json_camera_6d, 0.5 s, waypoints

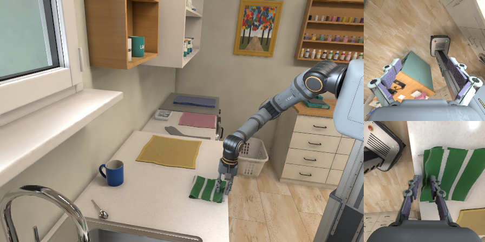R 183 304 1043, -10 91 39, -97 -18 17, 26. L 570 112 283, -6 92 38, -59 -34 74, 106. Camera 690, 6 -92 -38
{"right": {"position": [0.183, 0.304, 1.043], "rotation": [-0.227, 0.363, -0.904, -0.968, -0.183, 0.170], "gripper": 0.026}, "left": {"position": [0.570, 0.112, 0.283], "rotation": [-0.808, 0.182, -0.560, -0.586, -0.338, 0.737], "gripper": 0.106}}

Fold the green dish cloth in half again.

{"right": {"position": [0.171, 0.302, 1.045], "rotation": [-0.227, 0.362, -0.904, -0.968, -0.183, 0.170], "gripper": 0.000}, "left": {"position": [0.570, 0.112, 0.284], "rotation": [-0.808, 0.181, -0.560, -0.586, -0.338, 0.736], "gripper": 0.106}}
